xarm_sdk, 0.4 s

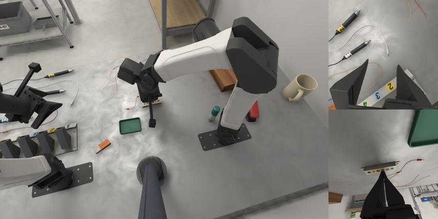R 274 -54 31, 47 1 -88, -1 100 0, 4. L 340 303 86, 34 -22 -91, -74 -66 -12, 75. Camera -97 -17 627, 46 -12 -88, -26 -97 0
right.set_servo_cartesian([273.8, -54.1, 31.0, -180.0, 28.0, -179.2])
right.set_gripper_position(43)
left.set_servo_cartesian([340.3, 303.3, 86.0, -172.6, -22.7, -51.0])
left.set_gripper_position(850)

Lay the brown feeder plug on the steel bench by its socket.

right.set_servo_cartesian([273.7, -53.2, 51.1, -180.5, 28.3, -179.5])
right.set_gripper_position(0)
